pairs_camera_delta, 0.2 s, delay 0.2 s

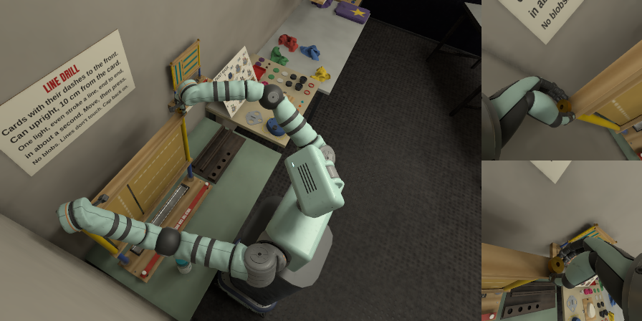R -249 -213 1135, -9 54 84, -47 -76 44, 25, tips 12 21 104, 20 60 105, 6 57 105. L -513 189 845, -9 54 84, 93 35 -13, 25, tips 14 -21 104, 20 -58 105, 6 -61 105. Base. Camera 1481, 10 -54 -84

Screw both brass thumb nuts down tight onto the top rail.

R: position x=+5 y=+0 z=+0 rotation rx=+4.6 ry=-29.2 rz=-45.0 grip=+6 thumb thumb_x=+1 thumb_y=-1 thumb_z=+0 index index_x=+0 index_y=+0 index_z=+0 middle middle_x=+0 middle_y=+2 middle_z=+1 | L: position x=+4 y=-3 z=+0 rotation rx=+5.1 ry=-28.9 rz=-44.5 grip=+6 thumb thumb_x=-1 thumb_y=+1 thumb_z=+0 index index_x=+0 index_y=-2 index_z=+1 middle middle_x=+0 middle_y=+0 middle_z=+0 | base forward=+0 left=+0 turn_left=+0.0
